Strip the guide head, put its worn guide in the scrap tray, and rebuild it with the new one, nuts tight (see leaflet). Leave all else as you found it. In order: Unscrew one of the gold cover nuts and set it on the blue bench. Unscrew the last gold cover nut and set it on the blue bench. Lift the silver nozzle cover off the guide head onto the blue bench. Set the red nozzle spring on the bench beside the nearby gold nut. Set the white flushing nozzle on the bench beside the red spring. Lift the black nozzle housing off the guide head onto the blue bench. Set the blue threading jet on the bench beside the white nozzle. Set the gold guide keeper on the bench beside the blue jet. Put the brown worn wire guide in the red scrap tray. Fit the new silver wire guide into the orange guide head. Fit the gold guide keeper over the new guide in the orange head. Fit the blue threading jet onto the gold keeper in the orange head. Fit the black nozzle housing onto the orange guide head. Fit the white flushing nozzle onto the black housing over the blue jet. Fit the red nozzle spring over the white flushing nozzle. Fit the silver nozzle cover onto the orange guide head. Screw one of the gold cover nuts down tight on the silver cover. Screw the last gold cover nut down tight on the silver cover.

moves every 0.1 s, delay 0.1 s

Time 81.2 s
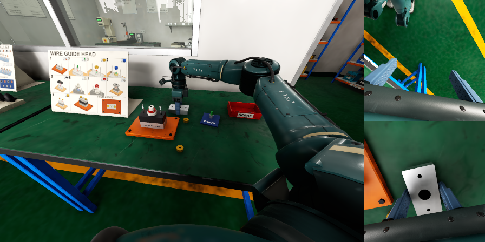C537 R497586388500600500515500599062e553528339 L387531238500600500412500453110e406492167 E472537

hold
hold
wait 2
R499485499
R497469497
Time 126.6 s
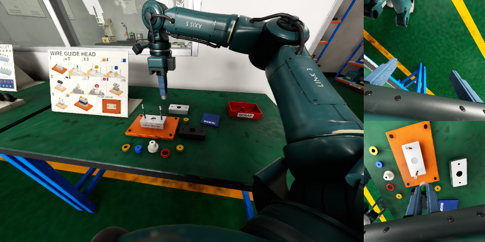C537 R481549358500600500515500599010e552508332 L387530238500600500412500453110e406492167 E472537

R472527493
R483534496
R493535499
R499531500
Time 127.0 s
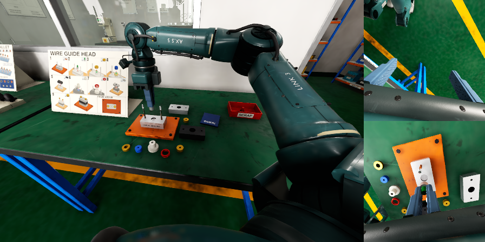C537 R471561356500600500515500599010e543512333 L387530238500600500412500453110e406492167 E472537

R501523500
R501514500
R500507500
hold
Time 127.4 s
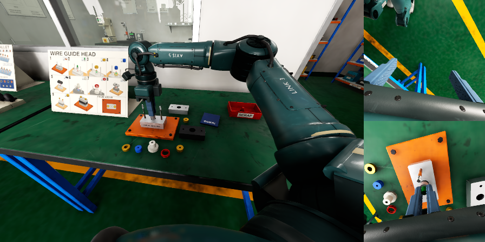C537 R471569356500600500515500599010e543516335 L387530238500600500412500453110e406492167 E472537

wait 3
R500500500
R500502501
R500504501
R501506500e500499500
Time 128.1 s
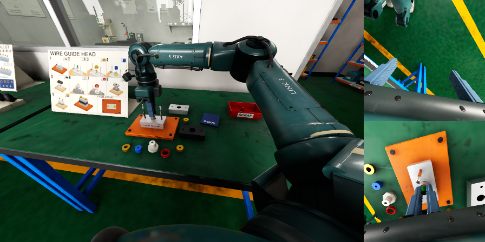C537 R471570356500600500515500599010e543516335 L387530238500600500412500453110e406492167 E472537

R501506499
R500506500
hold
hold
hold
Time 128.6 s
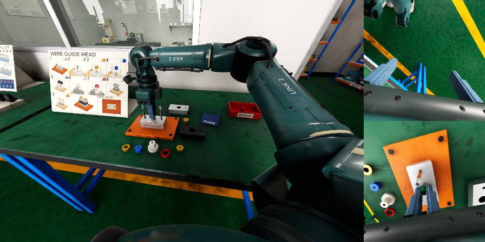C537 R471572356500600500515500599010e543517336 L387531238500600500412500453110e406492167 E472537

R500502500500500500519
R500500500
hold
hold
hold
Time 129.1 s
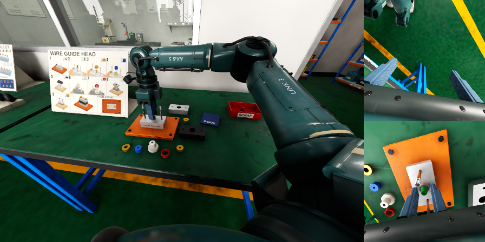C537 R471572356500600500515500599030e543517335 L387531238501600500412500453110e406492167 E472537

hold
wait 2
R500487500
R500473500
R498466499
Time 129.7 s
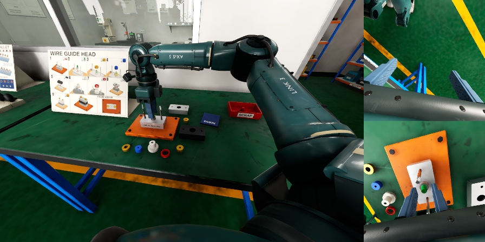C537 R471569356500600500515500599029e543516335 L387531238500600500412500453110e406492167 E472537

R496470495500500500516
R490479486
R484489476
R477495465
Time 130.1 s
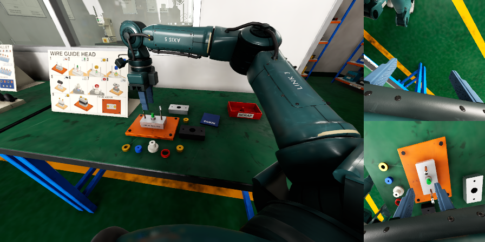C537 R468558352499600500515500599045e541511333 L387531238500600500412500453110e406492167 E472537

R473500458
R471506456e476493492
R472513458e475496492
R478524466e479503496
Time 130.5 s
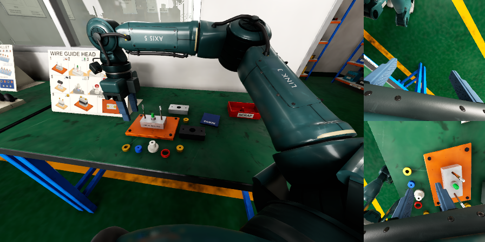C537 R457559335500600501515499599045e533508330 L387531238500600500412500453110e406492167 E472537

R484534474499500500500
R491537485
R496534493
R499520498
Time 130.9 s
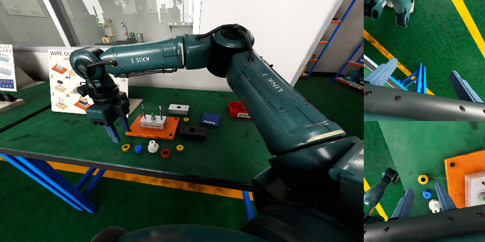C537 R451572325500600500515500599045e526511330 L387530238500600500412500453110e406492167 E472537

hold
R500500500
R500500500
R500502500
R500509500
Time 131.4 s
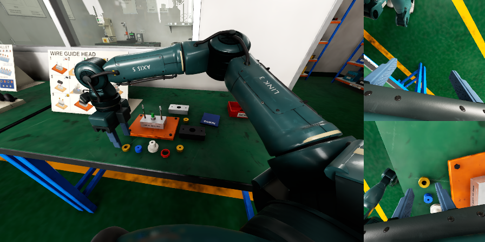C537 R450575325500600500515500599045e525513331 L387530238500600500412500453110e406492167 E472537

R500516500
R500520500
R500519499
R500515499
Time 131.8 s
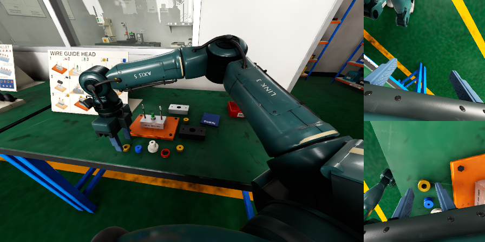C537 R450581325500600500515500599045e525516331 L387530238500600500412500453110e406492167 E472537

R500510500
hold
hold
hold
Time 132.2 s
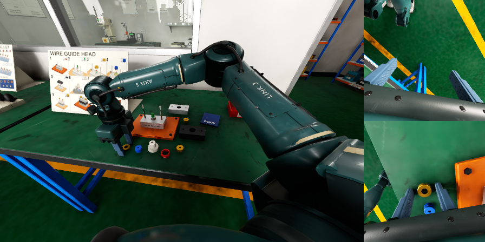C537 R450586325500600500515500599045e524518332 L387530238500600500412500453110e406492167 E472537

R500500500500500500460
R500500500500500500460
R500500500500500500460
R500500500500500500463
hold
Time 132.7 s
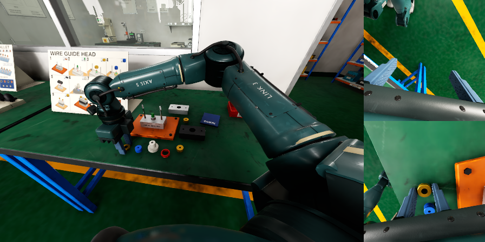C537 R450586325500600500515500599028e524518332 L387530238500600500412500453110e406492167 E472537

hold
hold
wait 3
R501483501
R502465503
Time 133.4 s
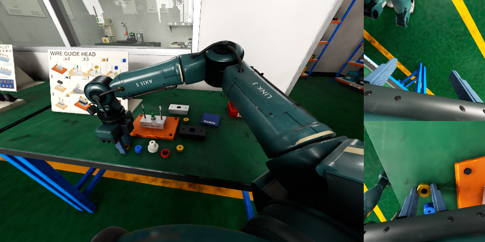C537 R451585325500600500515500599027e524518332 L387530238500600500412500453110e406492167 E472537

R505453509
R509452515
R515459525e516483497
R521469533
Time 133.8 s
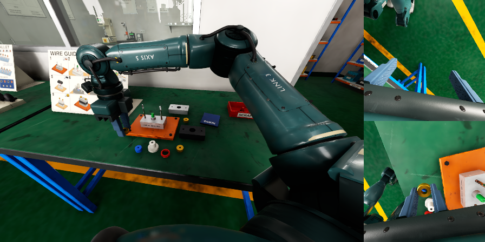C537 R453566330499600500515500599027e528512331 L387530238500600500412500453110e406492167 E472537

R526483540
R528493544
R528501543
R525505537
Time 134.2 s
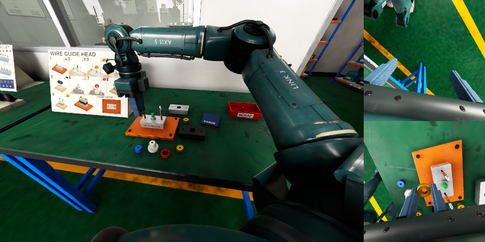C537 R464560347499600500515500599027e537510332 L387531238500600500412500453110e406492167 E472537

R517510525
R508514514
R503514505
R501512501
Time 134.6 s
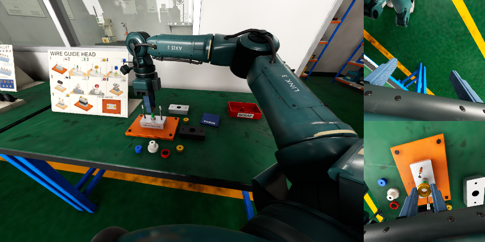C537 R470565356500600500515500599027e542514334 L387531238500600500412500453110e406492167 E472537

R500507499
hold
hold
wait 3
R500502499
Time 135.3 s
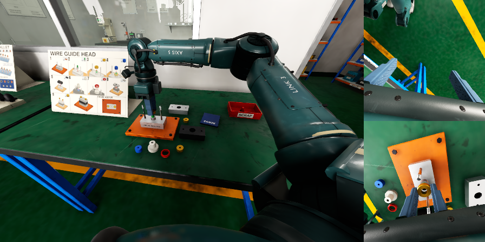C537 R471567356500600500515500599027e543515335 L387531238500600500412500453110e406492167 E472537

R500504499
R501506500
R501506500
R500506500
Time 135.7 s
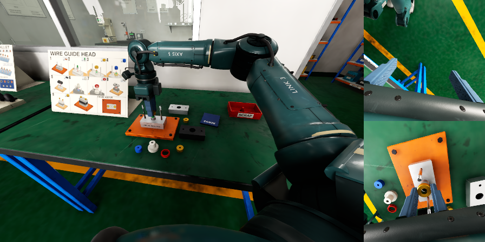C537 R471569356500600500515500599027e543515335 L387531238500600500412500453110e406492167 E472537

R500506500
R500506500
R500506500
R500506500
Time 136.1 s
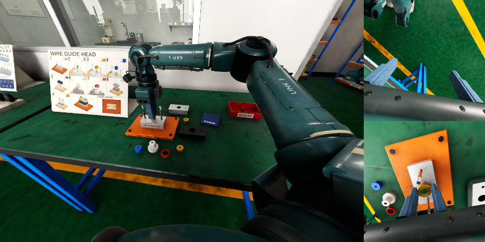C537 R471571356500600500515500599027e543517335 L387531238500600500412500453110e406492167 E472537

R500504500
hold
R500503500
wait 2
R500502500500500500519
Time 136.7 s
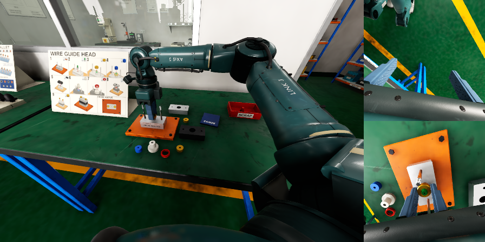C537 R471572356500600500515500599027e543517336 L387531238500600500412500453110e406492167 E472537

R500500500
hold
hold
hold
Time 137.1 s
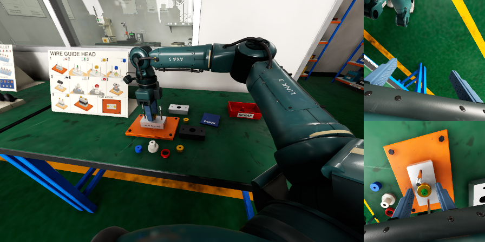C537 R471572356500600500515500599046e543517336 L387531238500600500412500453110e406492167 E472537

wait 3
R500491500
R499482498
R497480489
R495485479500500500496e498487495
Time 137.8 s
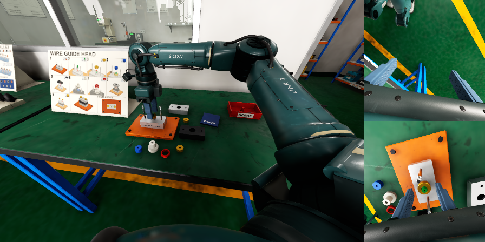C537 R471569355500600500515500599046e543516335 L387531238500600500412500453110e406492167 E472537

R492491467
R489496459
R487501453
R488506454
